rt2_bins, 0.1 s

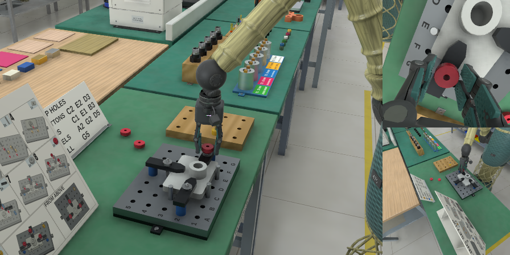R 666 -154 115, -1 0 -100, 99 -16 -1, 44. Base. Camera 780 1008 815, -5 -88 -48, -100 4 3

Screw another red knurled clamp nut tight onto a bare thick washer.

0 128 128 133 128 128 128 155 128 128 128
